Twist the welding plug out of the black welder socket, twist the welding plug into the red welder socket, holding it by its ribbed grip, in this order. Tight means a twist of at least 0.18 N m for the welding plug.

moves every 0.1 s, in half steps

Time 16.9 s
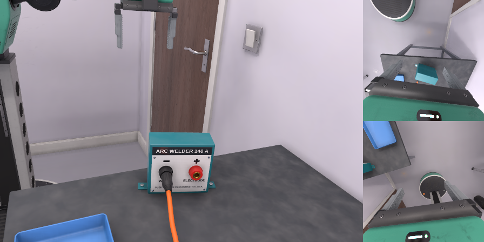C525 R393528373500600500405500470110e300483374 L483536424500600499595500530110e483479518

R496498502 L496498502
B500503498
B500510491
B500519482
B501529473
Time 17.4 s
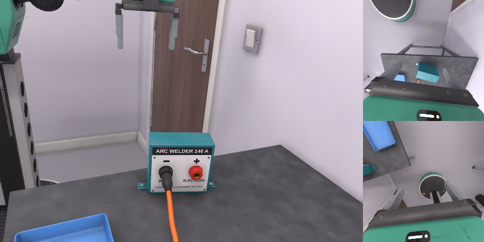C525 R393528372500600500404500473110e300483376 L484536420500600499596500527110e488479514

L503500502 B502538466
B502545459
B502551453
B503555449
B503559446
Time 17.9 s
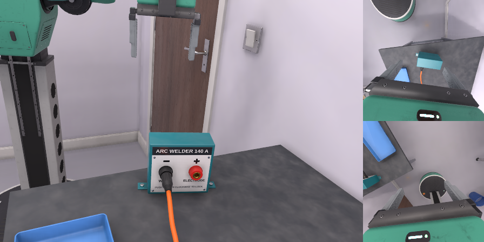C525 R397528368500600500400500491110e305483387 L495536399500600499600500510110e513479493

B503560445
B504561444
B504559446
B503556449
B502550454
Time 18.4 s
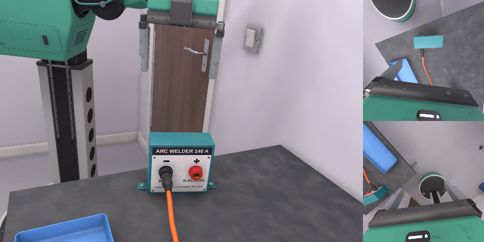C525 R400528362499600500401499511110e314484400 L503537372500600500599500489110e539478461

B502544459
B502537466
B501528474
B500519483
B500509492
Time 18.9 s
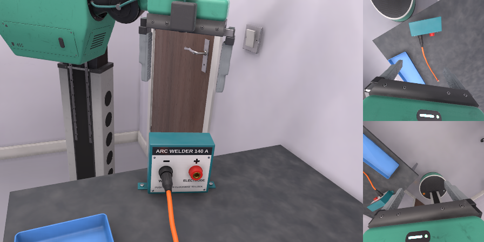C525 R401528359500600500402500521110e320483406 L504537359500600500598500479110e550478440

hold
hold
hold
hold
hold
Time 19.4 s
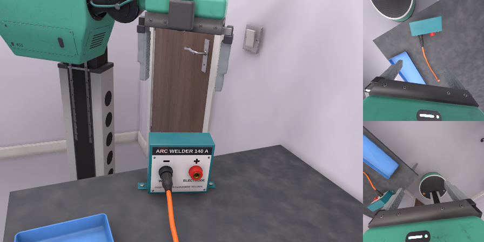C525 R401528359500600500402500521110e320483406 L504536359500600500598500479110e551479440

hold
R496498502
hold
hold
hold
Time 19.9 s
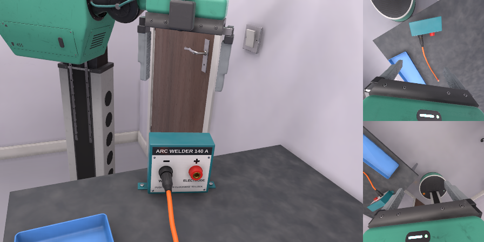C525 R401528359500600500402500521110e320483406 L504536359500600500598500479110e551479440

R501504503 L501504503
R498516503e505520499 L498516503e498516496
R498532503e504538500 L498530503e498532496
R496544502e504548498 L498542503e498542496
R499552502e502550497 L499552502e499544495
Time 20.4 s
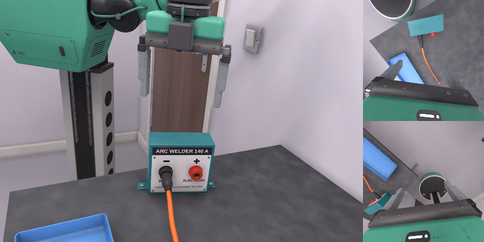C525 R401537359500600500402500521110e320490406 L504545359500600500598500479110e551485440

R498546503e504546498 L498548503e499542495
R498540503e504544498 L498540503e498538496
R498536503e504542498 L498534503e498536496
R498536503e505540499 L498534503e498534496
R498534503e505540499 L499534502e498536496
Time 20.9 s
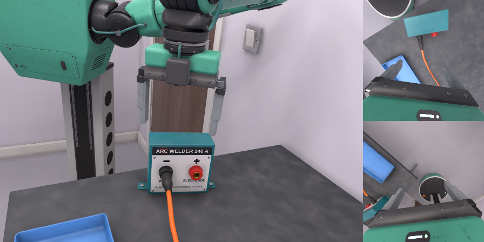C525 R401548359500600500402500521110e320502406 L504557359500600500598500479110e551496440

R498534503e505540499 L499534502e498536496
R499526502e507536499 L498526503e497532498
R499512502e507522499 L498510503e497520498
Le498506496
hold
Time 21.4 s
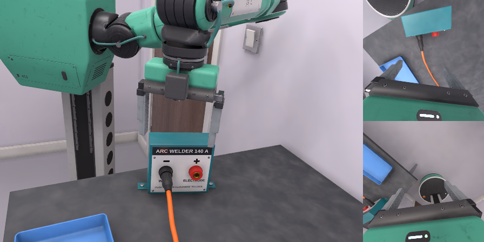C525 R401553359500600500402500521110e321508406 L504561359500600499598500479110e551504440

hold
hold
L499500502500524500500
R498500503 L498498503500548500500
L498498503500570500500
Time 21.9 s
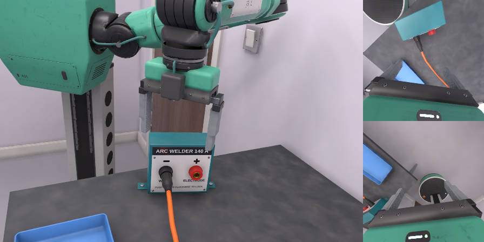C525 R401553359500600500402500521110e321508406 L504561359500600500590500456110e551505440

L498498503500584500500
L499498502500588500500
L499498502498592499500
L500498504498592499500
L498496503500590500500
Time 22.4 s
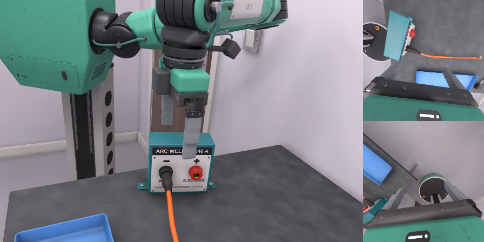C525 R401553359500600500402500521110e320508406 L504561359500600499525499403110e552508439

L498498503500590500500
L499498502500592500500
L499498502500592500500
L499498502500588500500
L503500499504566505500
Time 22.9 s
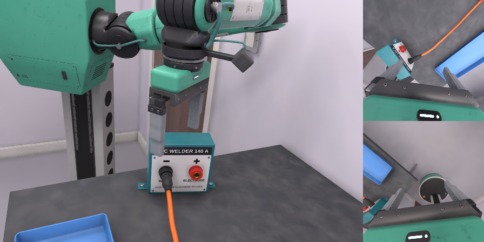C525 R401553359500600500402500521110e320508406 L504562359499600500444500417110e553510438

L506502494508546509500
L509512492510536510500
L511522493512534511500
L507528499511534513500
L505530507508534514500
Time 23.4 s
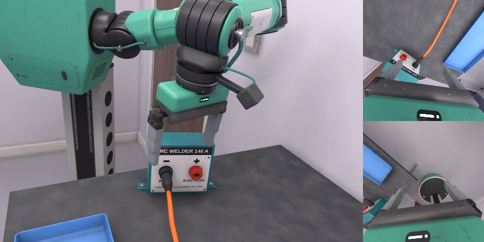C525 R401553359500600500402500521110e320508406 L507567357491599513419500441110e551510435

L501530514508534514500
L499532518507534516500
L496530519507534516500
L496530519507534516500
L496526519506532517500
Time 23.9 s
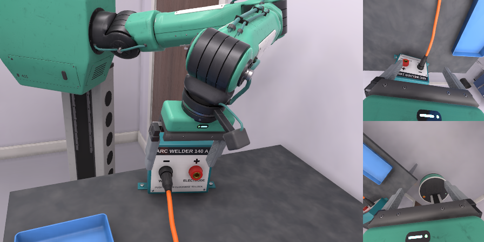C525 R401553359500600500402500521110e320508406 L507576361483596523406491468110e552515434

L497520517505530519500
L497514514504526516500
L496510511503522511500
L496502507501512505500
L498498503501504503500
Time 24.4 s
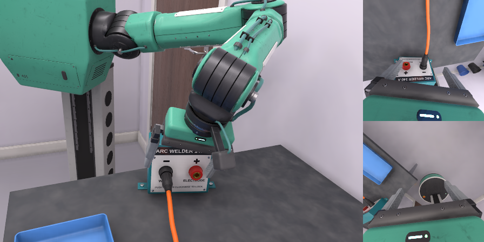C525 R401553359500600500402500521110e320508406 L506580363477592531403480488110e552517433

hold
hold
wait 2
L497496505
hold
hold
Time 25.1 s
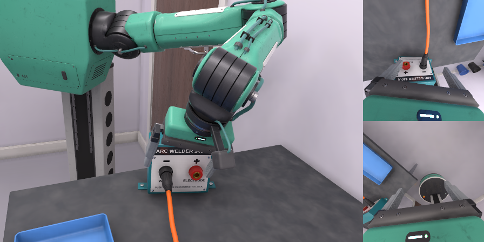C525 R401553359500600500402500521110e320508406 L506580364477592532403479489110e552517433

L498496503
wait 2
L493514512499500502460
L485530522500498504460
L482542527500498504460
L480548528500498504462
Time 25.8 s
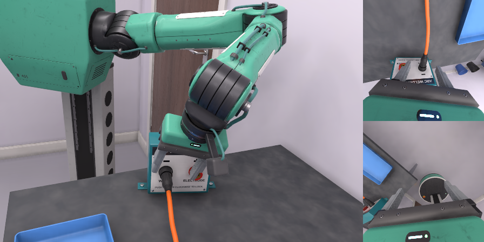C525 R401553359500600500402500521110e320508406 L504586367474591531403477488060e554521435

L481544526500500504500
L486536520500500504500
L490524513
L492514509
L494506506
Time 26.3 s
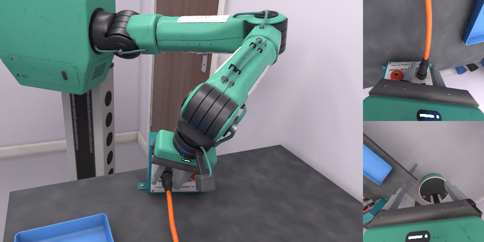C525 R401553359500600500402500521110e320508406 L500595371471591531404474488040e555524436

hold
hold
L501496503498500499460
hold
L498498503500500500500
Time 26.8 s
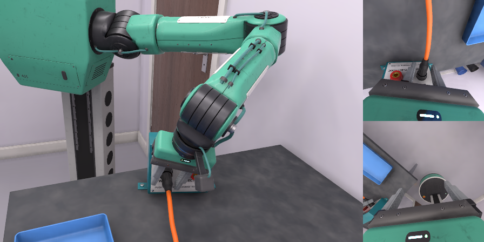C525 R401553359500600500402500521110e320509406 L500595371472591531404474488040e555525436

hold
hold
hold
hold
hold
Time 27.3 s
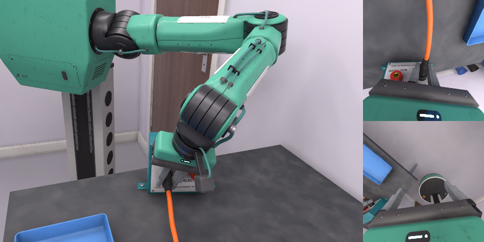C525 R401553359500600500402500521110e320509406 L500596371472591531404475488020e555525436

hold
hold
L501496503502500485500
L502498504503500470500
L503498502505500464500e474458460
L505498503505500464500
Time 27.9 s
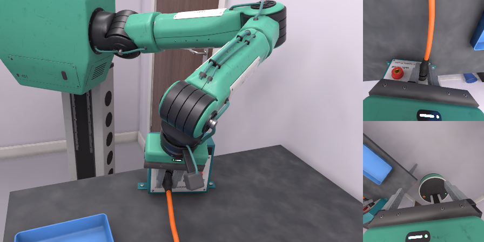C525 R401553359500600500402500521110e320509406 L501596371491594533401495487020e552519431

L505498503505500464500
L505498503505500464500
L505498503505500464500
L505496503505500464500
L505496503505500464500
